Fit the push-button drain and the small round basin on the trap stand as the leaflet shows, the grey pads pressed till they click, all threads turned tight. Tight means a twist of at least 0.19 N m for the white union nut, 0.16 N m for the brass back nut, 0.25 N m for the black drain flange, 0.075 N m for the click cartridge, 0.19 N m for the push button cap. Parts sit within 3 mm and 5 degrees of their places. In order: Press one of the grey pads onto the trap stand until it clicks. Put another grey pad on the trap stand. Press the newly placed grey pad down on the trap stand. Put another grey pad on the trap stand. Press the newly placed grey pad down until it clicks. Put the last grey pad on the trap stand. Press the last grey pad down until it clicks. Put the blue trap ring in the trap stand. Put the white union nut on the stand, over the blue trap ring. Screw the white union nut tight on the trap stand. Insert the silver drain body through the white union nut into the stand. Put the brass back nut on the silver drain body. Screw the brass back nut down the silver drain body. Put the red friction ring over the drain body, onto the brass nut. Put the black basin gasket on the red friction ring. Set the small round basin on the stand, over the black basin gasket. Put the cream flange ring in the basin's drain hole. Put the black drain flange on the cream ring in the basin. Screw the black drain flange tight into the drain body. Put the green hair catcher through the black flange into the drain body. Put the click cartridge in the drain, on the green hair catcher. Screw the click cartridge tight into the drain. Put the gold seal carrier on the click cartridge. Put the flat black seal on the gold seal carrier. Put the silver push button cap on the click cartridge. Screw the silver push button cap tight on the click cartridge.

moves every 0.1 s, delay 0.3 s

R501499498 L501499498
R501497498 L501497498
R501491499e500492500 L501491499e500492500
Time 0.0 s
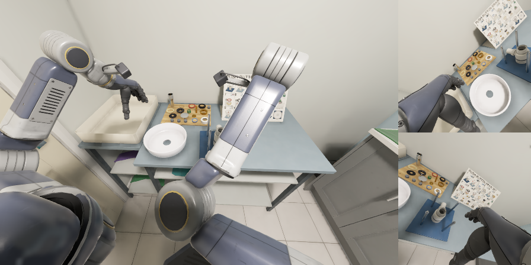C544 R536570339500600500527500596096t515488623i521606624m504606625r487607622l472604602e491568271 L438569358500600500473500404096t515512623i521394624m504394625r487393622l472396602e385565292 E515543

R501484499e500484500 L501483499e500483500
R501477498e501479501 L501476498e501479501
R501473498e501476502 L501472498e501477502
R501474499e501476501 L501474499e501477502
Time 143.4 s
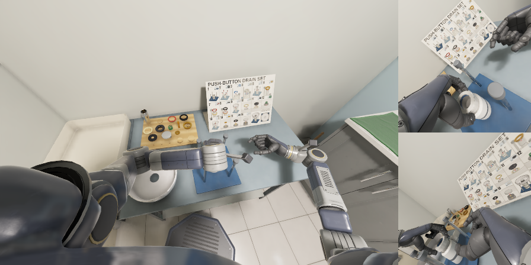C552 R559627329403514480480500598028t515517624i515576625m507544574r490540566l478539559e593618240 L516633321501600500486500401051t515486624i524421626m506421625r490460566l479461559e440612306 E513552

L498500500500539500500t500486498i499507499m499508499r500500497
L498500500500553500500t499489498i500505499m500506499r500500497l500500498e445481499
L498500500500557500500t499492499i500503500m500504500r500500497l500500498
L498500500500555500500t498494499i500502500m500503500l500500498
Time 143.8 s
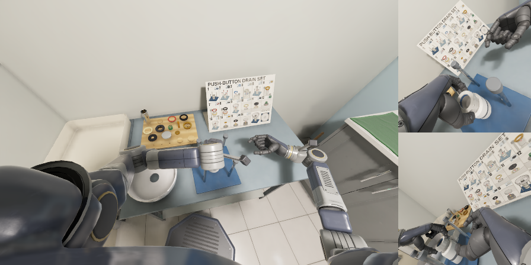C552 R559627329403514480480500598028t515517624i515576625m507544574r490540566l478539559e593618240 L515633321500600500469500405048t516485624i523422625m507421625r490460562l479460556e437611306 E513552

L498500500500550499500t498495500i500502500r499499499l500499499
L499500500499547499500t498496500i500502500r499498500
L499499501499546499500r499499501l500500501
L499499501500546499500
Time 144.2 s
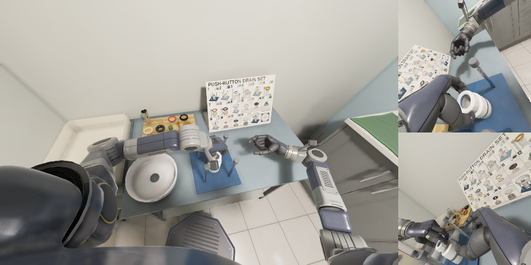C552 R559627329403514480480500598028t515517624i515576625m507544574r490540566l478539559e593618240 L515633321499600500409499458050t516485624i524421625m506421625r491460559l479460553e417601307 E513552

L499500501500548499500t498494499i500503500m500505499l500500501
L499500500500552500500t498493499i499504500r500499499l500499500
L499500500500555500500t498492499i499505500l500499499
L500500500499557500500t498493499m500506499r500499498e549484523
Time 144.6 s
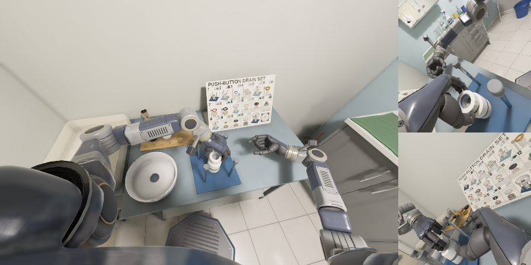C552 R559627329403514480480500598028t515517624i515576625m507544574r490540566l478539559e593618240 L515633321500600500403499526050t516486625i524420625m506421626r490459560l478460554e415591313 E513552

L500499500500558500500l501500499
L500499500500558500500
L500499499500545500500t499497500i500502500m500503500e544484509
L500499499500522500500t501500500i500501500m500501500r500500501l500500501
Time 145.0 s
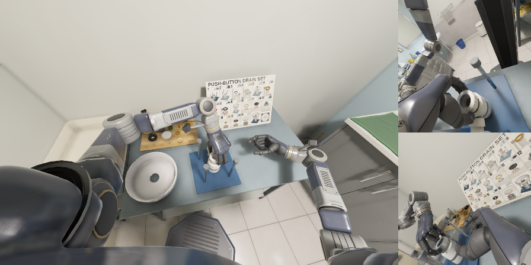C552 R559627329403514480480500598028t515517624i515576625m507544574r490540566l478539559e593618240 L515633321500600500454500589050t515485624i524420626m506420625r490458558l478459553e431585322 E513552

Lt500501500i500498500m500498500
Lt500503500i500497500m500497500
hold
hold
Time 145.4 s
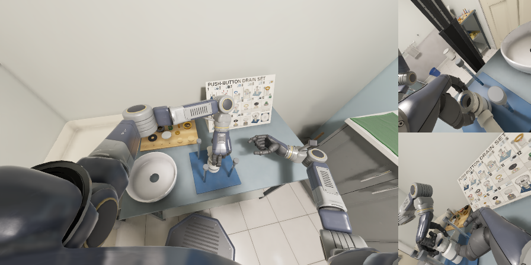C552 R559627329403514480480500598028t515517624i515576625m507544574r490540566l478539559e593618240 L515633321501600500504500600051t516486624i524420626m506420626r490458558l478459553e448580326 E513552

Lr500500502l500501502
Li500501500r500500503l500501504
Lr500499503l500500503
Lr500500502l500500502
Lr500500502l501500502
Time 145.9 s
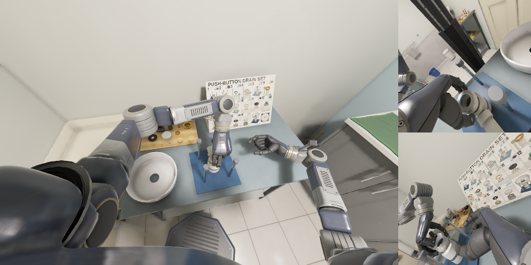C552 R559627329403514480480500598028t515517624i515576625m507544574r490540566l478539559e593618239 L516633321500600500505500600056t515489624i524417626m506417626r490458559l478459554e448580326 E513552

L499500499500487500500t500502500i500497500m500498500
L499500499500464500500r500500502
L498500499500448500500t500502500r500501501l500501501e452516489
L497499499500443500500r500501501
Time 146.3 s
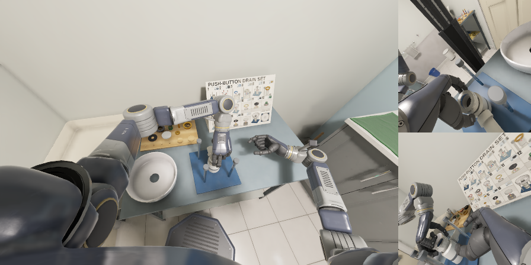C552 R559627329403514480480500598028t515517624i515576625m507544574r490540566l478539559e593618239 L516633321500600500505500600056t515489624i524418626m506417626r490458563l478460557e448580326 E513552

L497499499500443500500r500501501e450514480
L499499498500445499500
L500500498500447499500r500501501
L500500498500451499500e476514480
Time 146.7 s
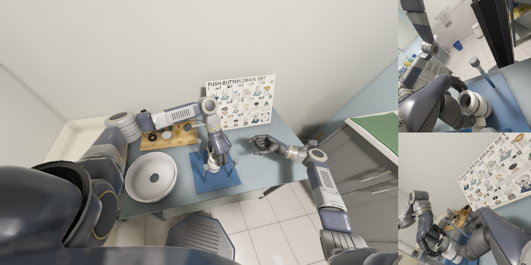C552 R559627329403514480480500598028t515517624i515576625m507544574r490540566l478539559e593618239 L515633321499600500440499580060t515491624i524415626m506416626r490459564l478461559e430586321 E513552

L500499498500454499500e487521480
L500499499500454500500
L500499499500454500500
L500500499500452500500
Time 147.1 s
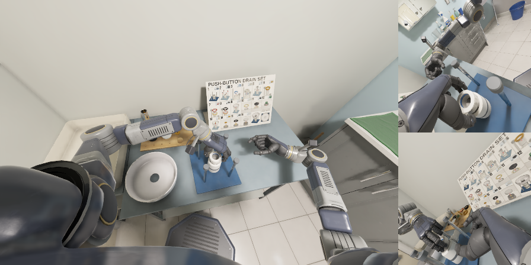C552 R559627329403514480480500598028t515517624i515576625m507544574r490540566l478539559e593618240 L515633321500600500401500513061t515491624i524415626m506416626r490460566l478461559e415591312 E513552

L500500499500447501500
L499500500500444501500t500499500i500498500m500501500
L499500500501443501500t500493500i500502500m500504499
L499501499501453501500t500497500i500501500m500503500
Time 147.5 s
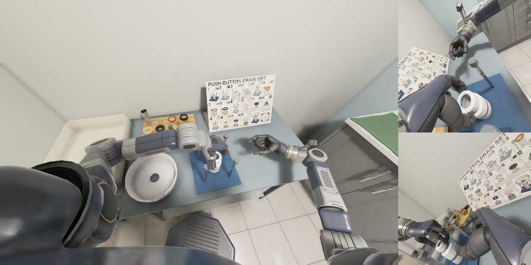C552 R559627329403514480480500598028t515517624i515576625m507544574r490540566l478539559e594618240 L516633320501600499416500445061t515491624i524415626m506416626r490460566l478461559e417602306 E513552

L499501498500476502500t500495500i500503500m500505500e528503503
L498501499500493502500t500501500i500504499
L498500499
Li500504500m500500499
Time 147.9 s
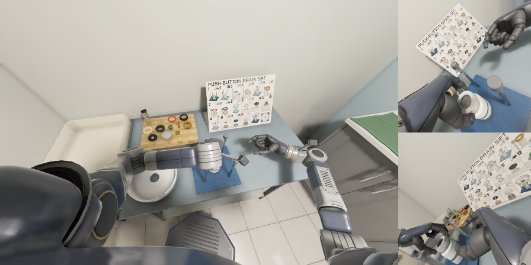C552 R559627329403514480480500598028t515517624i515576625m507544574r490540566l478539559e593618240 L515633321502600500481500402055t515487624i524416626m506418625r490460566l478461559e438612305 E513552

Lt501486498i499505500m500507498r500500499l501500499
Lt502473495i499511499m500513497r500500497l501500497
Lt502470493i499513498m500515496
L499500499500511500500t502477496i499510499m500512498r500500497
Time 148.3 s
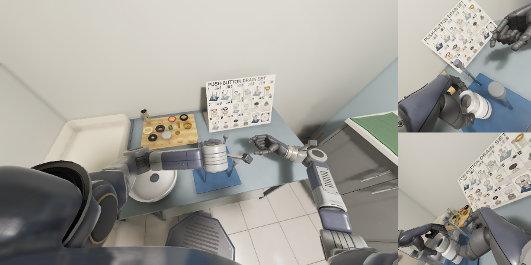C552 R559627329403514480480500598028t515517624i515576625m507544574r490540566l478539559e593618240 L515633320500600500487500401053t515488624i524420625m506420626r490460566l478461559e440612306 E513552

L499500500500534500500t501482497i499509499m500511498r500500497l501499498e463492499
L499500500499551500500t501487499i499506500m500508499l501499498
L499500499499557500500t501490499i500504500m500506499r500500497l500499498e447477500
L499500498500556499500t500493499i500502499m500505499r500499497l500500498
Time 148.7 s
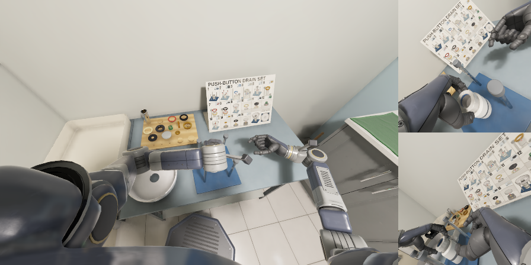C552 R559627329403514480480500598028t515517624i515576625m507544574r490540566l478539559e593618240 L515633320500600500480500402048t515484624i524421625m506422625r490460563l479461556e438611306 E513552

L499500498500551499500t499495499i500502499m500504499l500500498
L499500499499548499500t499496500i500502500l500499499
L500500499499547500500i500503500r500499500
L499500499500546500500t500494499i500504500m501506499l500500501
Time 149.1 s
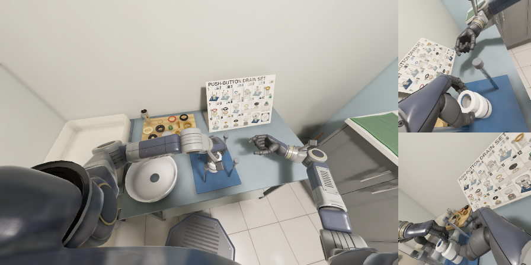C552 R559627329403514480480500598028t515517624i515576625m507544574r490540566l478539559e594618240 L515633321499600500415499447049t516485624i524420625m506421625r490460559l479460554e418602306 E513552

L499500499499548500500t500492499
L499500499499552500500i500504500r500499499l500500499
L499500499499555500500
L499500499500557500500e547484523
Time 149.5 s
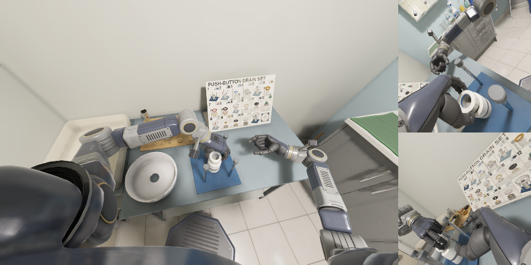C552 R559627329403514480480500598028t515517624i515576625m507544574r490540566l478539559e593618240 L515633321499600501401499515050t515485624i524420625m506421625r490459558l478459553e415591312 E513552

L499499499500557500500t501493500
L499500499500557500500t501494500e554481515
L499499499500546500500t501496500i500502500m500503500
L499499499500524500500t500499500i499500500m500501500
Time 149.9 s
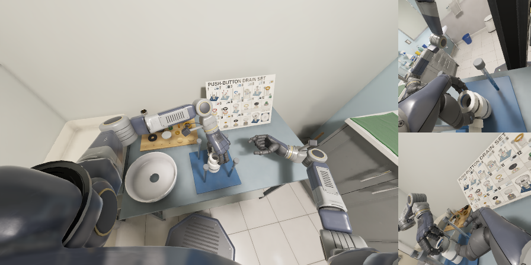C552 R559627329403514480480500598028t515517624i515576625m507544574r490540566l478539559e593618239 L515633321500600500444500583049t515485624i524420625m506421625r490458558l478459552e431586321 E513552

Lt499501500i500498500m500498500
Lt499502500i500497500m500497500
hold
Li500499500
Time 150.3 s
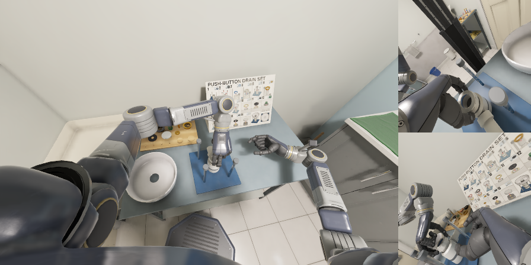C552 R559627329403514480480500598028t515517624i515576625m507544574r490540566l478539559e593618239 L515633321500600500504500600050t516486625i524420626m506421625r490458558l478459552e448581326 E513552

Lt500502500r500501501l500500501
Lt500501500r500500503
Lr500500504l501503503
Lr500501503l501502505
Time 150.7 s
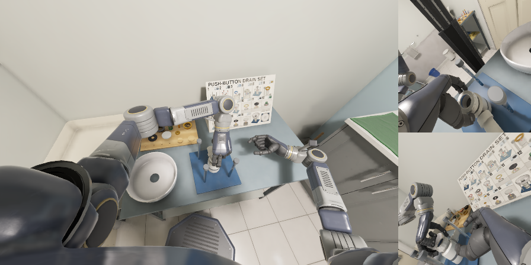C552 R559627329403514480480500598028t515517624i515576625m507544574r490540566l478539559e593618239 L516633321500600500505500600055t515487625i524417626m506418625r490458558l478459552e449581326 E513552

Lr500501502
L498500499500490500500t500503500i500498500m500497500r499500502
L498500499500468500500r500500502l500500502e471509496
L498500499500452500500r500500502
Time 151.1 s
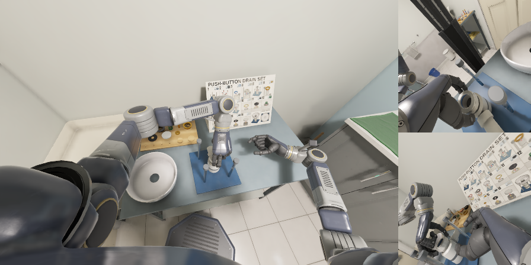C552 R559627329403514480480500598028t515517624i515576625m507544574r490540566l478539559e593618239 L516633321500600500505500600055t515488625i524417626m506418625r490459562l479461556e449581326 E513552

L497500499500447500500r500500502l500500502e451516485
L498500499500447500500r500500502
L499500498500447499500e456513479
L500499498501447499500r500501501
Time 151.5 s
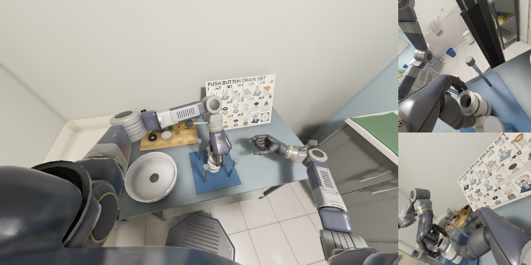C552 R559627329403514480480500598028t515517624i515576625m507544574r490540566l478539559e593618239 L515633321499600500454500589060t515491625i524416626m506416625r490459564l479461559e437584323 E513552

L499499498500449500500e472515478
L499499498500452500500m500501500e484524477
L500500499500453500500t501492500i499504500m500504500r500500499l500500499
L500499499500455500500t500496500i500505500m500505500r500500501
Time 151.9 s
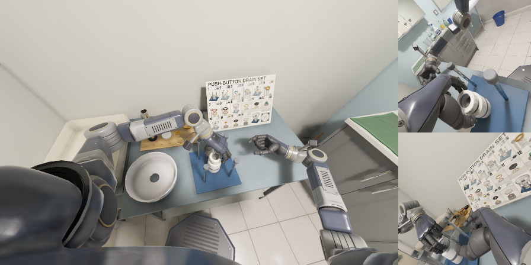C552 R559627329403514480480500598028t515517624i515576625m507544574r490540566l478539559e593618239 L515633321499600500404499529061t515491625i524416626m506415625r490459566l478461560e418590315 E513552

L500499499500471499500t500496500m500505500
L500500500501489500500t500496500i501500500m500501500r500500501l501500500
Lt500493499i500503500m500504499r500500499
Lt501479497i499510499m500510498r500500497l501499498
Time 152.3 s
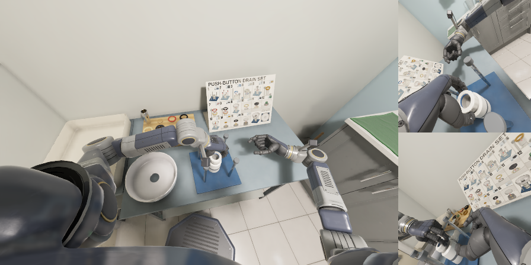C552 R559627329403514480480500598028t515517624i515576625m507544574r490540566l478539559e593618240 L515633320500600500407500463053t515487625i524419626m506418626r490460566l478461559e414599307 E513552

Lt502467491i498517497m500516495
L499499499500502500500t502467491i498517497m500516496r500500497l501500497
L499500499500518500500i498518497m500517496r500500497l500500498
L499500499500537500500t502472493i499516497m500515496r500500497l500500498
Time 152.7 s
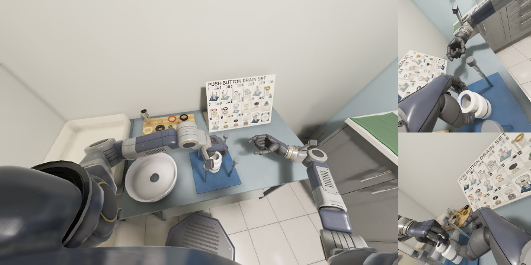C552 R559627329403514480480500598028t515517624i515576625m507544574r490540566l478539559e593618240 L515633321500600500409500459049t515484625i524420626m506421625r490460565l479461558e415601306 E513552

L499500499500546500500t502476495i499513498m500513497r500500497l500500498
L499500499500548500500t501481497i499511499m500511498r500500497l500499498
L499500499499549500500t501485497i499509499m500508498l500499498
L499500499499553500500t500488498i499507499m500507499r500499497l500499498
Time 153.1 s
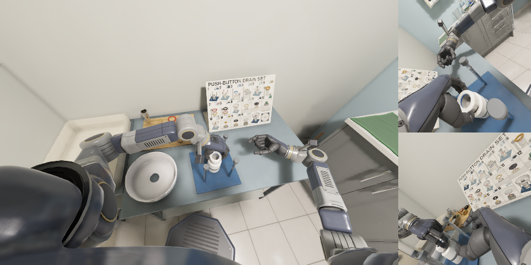C552 R559627329403514480480500598028t515517624i515576625m507544574r490540566l478539559e593618240 L515633321500600500400500494048t515483624i524421625m506421625r490460561l479460555e414596309 E513552

L499500499500554500500t500490498m500506499l500499498
L499499498500547500500t499488498i499508499m500508499
L499499498500539500500t497483497i499511499m501510498r499499499l500499499e535486515
L500499500500535499500t496479496i499510499m501511498
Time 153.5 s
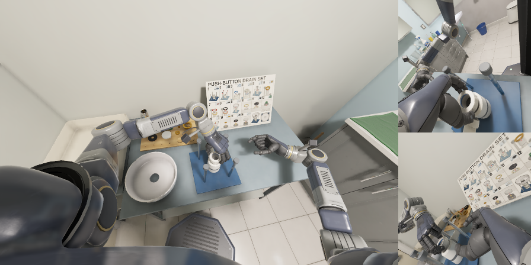C552 R559627329403514480480500598028t515517624i515576625m507544574r490540566l478539559e593618239 L515633321500600500424500565049t517484624i524420625m506421625r490459558l479459553e423590317 E513552

L501499500501534500500t493479496
L501500500501535500500t491481496i500509499m501510498r500499499e535486508
L501500500501532500500t488482496i500508499m501509498
L503499500501519499500t485485497r500499499
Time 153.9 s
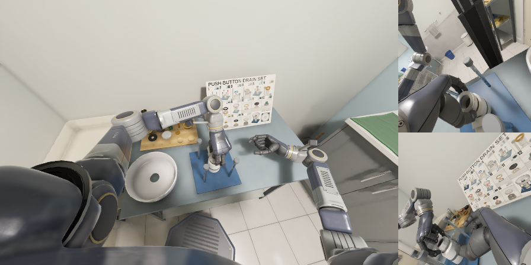C552 R559627329403514480480500598028t515517624i515576625m507544574r490540566l478539559e593618239 L515633321500600499474501596047t521484624i523422625m505422625r490458557l478458551e438585324 E513552

Lt485489498i500503500m501507499
Lt486493499i500501500m501505499
Lt487496499i501500500m501504499
Lt493498500m500503499
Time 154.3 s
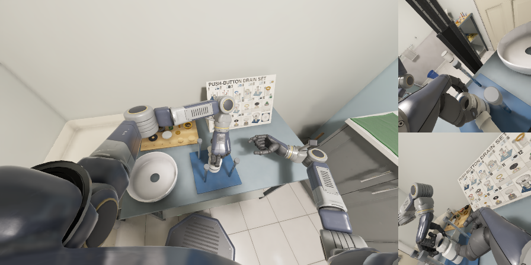C552 R559627329403514480480500598028t515517624i515576625m507544574r490540566l478539559e594618239 L515633321500600499509501600043t525481624i524424625m506421626r490457556l478458551e450581326 E513552

Lt498498500i500501500m500502500
L502500498500501500500t506498500i499501500m499500500
Lt505499500i499499500m499498500
Lt503500500i499498500m499496500
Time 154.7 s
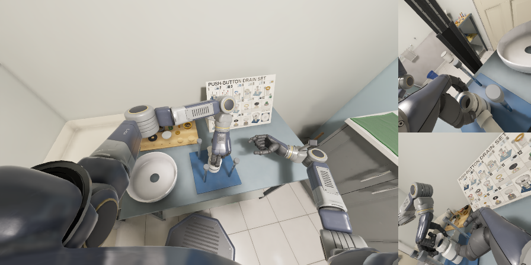C552 R559627329403514480480500598028t515517624i515576625m507544574r490540566l478539559e594618239 L515633321500600500509500600049t519485625i525422625m507420626r490457556l478458551e450580325 E513552

Lt501502500i499496500m500495500r500500501
Lt496506500i499494500r500502503l500500503
Lt492507500r500502506l501502505
Lt492504500r500501504l501503504
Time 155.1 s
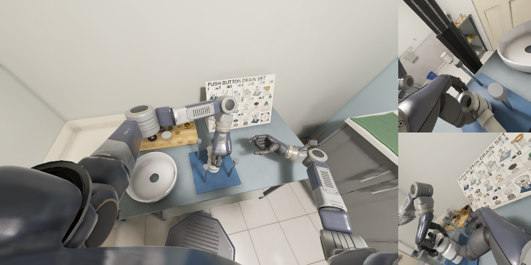C552 R559627329403514480480500598028t515517624i515576625m507544574r490540566l478539559e593618239 L515633320500600499510501599052t524486625i524420625m506418626r490457556l478458551e450580326 E513552

Lr500500502l501502504
Lr500500502l500501503
Ll500500502
Lt499499500r500500502l500500502
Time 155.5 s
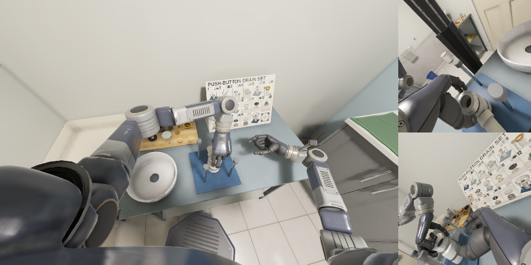C552 R559627329403514480480500598028t515517624i515576625m507544574r490540566l478539559e593618239 L515633320500600499510501599062t517492625i524415625m506415626r490459561l479460556e450580326 E513552

Lr500500502
Lr500500502
L499496500r500500502
L499481500
L498465500501499500500e498475507
L493455503501496500500e489465508
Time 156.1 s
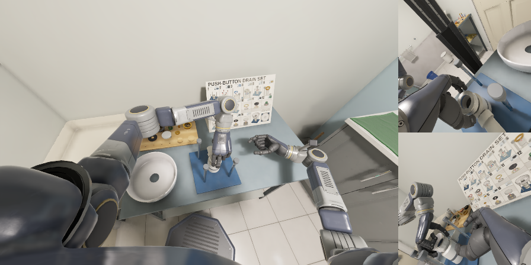C552 R559627329403514480480500598028t515517624i515576625m507544574r490540566l478539559e593618239 L515633320500600499510501599061t515491625i524415625m506415626r490459565l478461559e450580326 E513552

L486454508500491500500t500497500i500505500m500505500e480462506
L472465519499480500500e463473501
L459477529499471500500t500496500e448489494
L453484534500466499500m500502499e443497488
